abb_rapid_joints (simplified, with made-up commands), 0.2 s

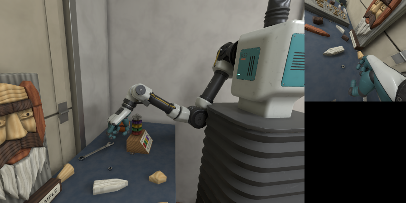R joints 23 -4 97 16 -88 -29, 532 -149 958, 0 0 -100, 83 55 0, 21, tips 16 22 106, 17 72 107, 6 44 74, -10 40 66, -22 39 59. Torso joints 449. Base. Camera 494 480 1275, -17 -96 -23, -99 16 4
MoveAbsJ [22.7,-3.8,96.9,15.8,-87.8,-29.2], v10, fine, tool0;
g_MoveTo 21.0;
Set_thumb [16.5,21.7,106.4];
Set_index [16.7,71.7,107.0];
Set_middle [6.0,43.7,73.9];
Set_ring [-9.8,40.1,65.6];
Set_little [-21.5,38.8,58.9];
Set_torso [449.3];
Set_base [0.0,0.0,0.0];

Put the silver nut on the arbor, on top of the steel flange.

MoveAbsJ [26.1,-5.9,83.7,18.8,-81.0,-40.0], v300, fine, tool0;
g_MoveTo 17.3;
Set_thumb [16.5,23.7,106.4];
Set_index [17.1,67.6,107.5];
Set_middle [6.0,43.7,74.9];
Set_ring [-9.8,40.1,66.9];
Set_little [-21.4,38.8,58.4];
Set_base [0.0,0.1,0.0];
